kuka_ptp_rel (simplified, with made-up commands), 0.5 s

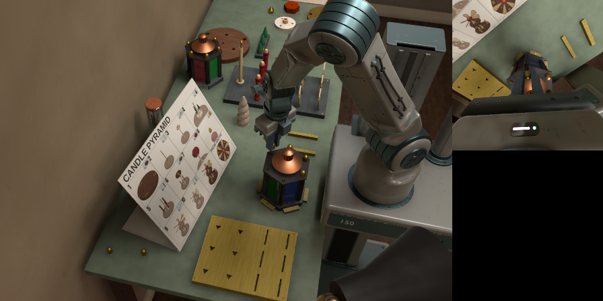R joints 54 28 -58 143 50 32 -29, -24 -293 177, 0 0 -100, -81 59 0, 13. Torso joints 609. Base. Camera 838 -209 1145, -63 -16 -76, -24 97 0

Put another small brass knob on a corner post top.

PTP_REL {A1 1.30, A2 0.65, A3 1.56, A4 0.11, A5 1.06, A6 -0.29, A7 -1.43}
GRIP(0.0)
